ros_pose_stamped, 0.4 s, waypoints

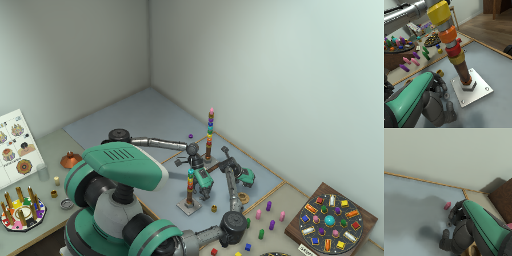R 726 -67 771, 9 17 -98, 87 -50 -1, 16, tips 17 25 106, 17 68 108, 6 43 74, -9 40 66, -22 39 60. L 514 9 771, -20 0 -98, 1 100 0, 16, tips 17 -25 106, 17 -69 107, 6 -44 74, -10 -40 66, -21 -39 60. Base. Camera -437 -871 2257, 55 54 -64, 72 -69 4
right_pose: {position: {x: 0.7263, y: -0.0669, z: 0.7710}, orientation: {x: -0.862, y: -0.498, z: -0.081, w: 0.051}}
right_gripper: {position: 0.0157}
right_thumb: {thumb_x: 0.0174, thumb_y: 0.0250, thumb_z: 0.1063}
right_index: {index_x: 0.0175, index_y: 0.0679, index_z: 0.1079}
right_middle: {middle_x: 0.0064, middle_y: 0.0434, middle_z: 0.0737}
right_ring: {ring_x: -0.0095, ring_y: 0.0404, ring_z: 0.0661}
right_little: {little_x: -0.0217, little_y: 0.0392, little_z: 0.0599}
left_pose: {position: {x: 0.5137, y: 0.0087, z: 0.7708}, orientation: {x: -0.006, y: -0.995, z: 0.001, w: 0.102}}
left_gripper: {position: 0.0161}
left_thumb: {thumb_x: 0.0170, thumb_y: -0.0251, thumb_z: 0.1064}
left_index: {index_x: 0.0172, index_y: -0.0686, index_z: 0.1073}
left_middle: {middle_x: 0.0062, middle_y: -0.0437, middle_z: 0.0739}
left_ring: {ring_x: -0.0096, ring_y: -0.0401, ring_z: 0.0663}
left_little: {little_x: -0.0215, little_y: -0.0392, little_z: 0.0598}
base: {forward: 0.0000, left: 0.0000, turn_left: 0.000}

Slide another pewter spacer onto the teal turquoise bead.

right_pose: {position: {x: 0.7266, y: -0.0669, z: 0.7707}, orientation: {x: -0.862, y: -0.498, z: -0.081, w: 0.051}}
right_thumb: {thumb_x: 0.0173, thumb_y: 0.0249, thumb_z: 0.1063}
right_index: {index_x: 0.0175, index_y: 0.0680, index_z: 0.1080}
right_middle: {middle_x: 0.0064, middle_y: 0.0440, middle_z: 0.0737}
right_little: {little_x: -0.0214, little_y: 0.0389, little_z: 0.0594}
left_pose: {position: {x: 0.5180, y: 0.0028, z: 0.7618}, orientation: {x: -0.007, y: -0.995, z: 0.001, w: 0.098}}
left_thumb: {thumb_x: 0.0166, thumb_y: -0.0258, thumb_z: 0.1061}
left_index: {index_x: 0.0172, index_y: -0.0688, index_z: 0.1073}
left_ring: {ring_x: -0.0096, ring_y: -0.0402, ring_z: 0.0656}
left_little: {little_x: -0.0213, little_y: -0.0392, little_z: 0.0599}
